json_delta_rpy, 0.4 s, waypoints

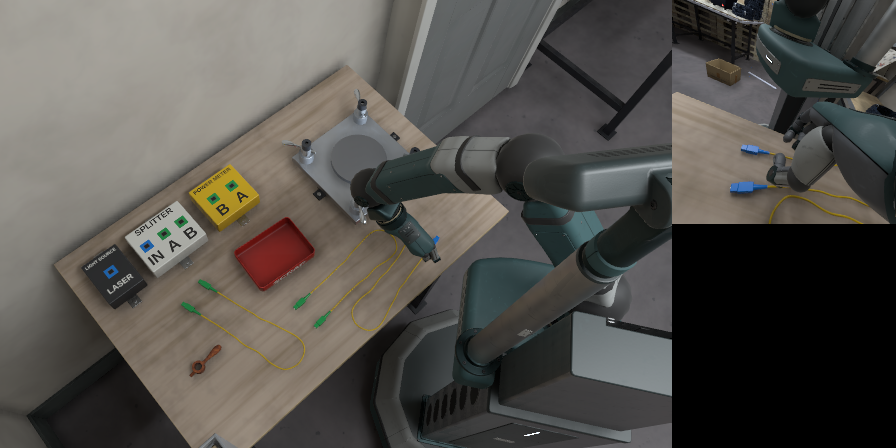R 180 293 45, 27 -25 -93, -68 -74 0, 12, tips 17 28 106, 18 66 108, 6 43 74. Base. Camera -353 454 1199, 42 3 -91, 20 -98 6

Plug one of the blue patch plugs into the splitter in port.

{"arm": {"position": {"x": 2.1, "y": -0.2, "z": -17.2}, "rotation": {"roll": 0.3, "pitch": 0.2, "yaw": 0.2}, "thumb": {"thumb_x": 0.0, "thumb_y": -0.2, "thumb_z": 0.0}, "index": {"index_x": -0.3, "index_y": 0.3, "index_z": 0.5}, "middle": {"middle_x": -0.5, "middle_y": 0.0, "middle_z": -0.1}}, "base": {"forward": 0.1, "left": 0.0, "turn_left": 0.0}}
